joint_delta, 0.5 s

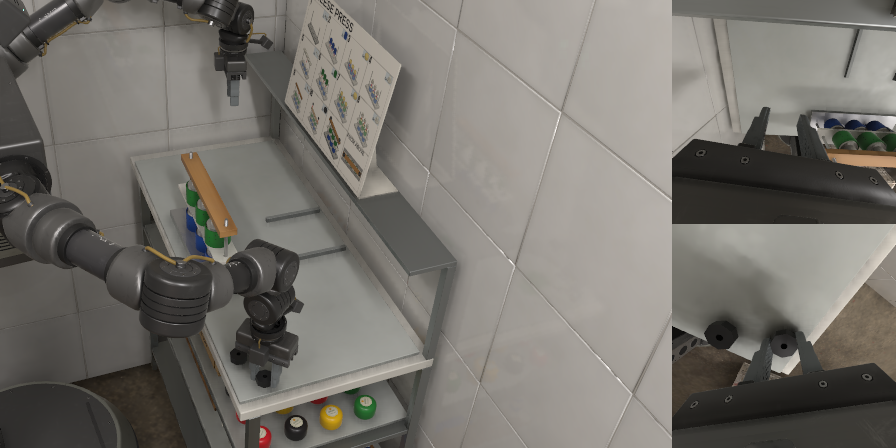R joints 111 69 -128 105 -70 3 -96, 427 -516 29, 0 0 -100, 64 -77 0, 33. L joints 125 2 -136 63 -67 51 -48, 637 159 263, 0 0 -100, -24 -97 0, 39. Torso joints 718. Base. Camera -50 -1458 1219, 43 67 -60, 88 -47 9

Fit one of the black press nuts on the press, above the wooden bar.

R514499506507483507507494 L500501501501500499500500 B500500500
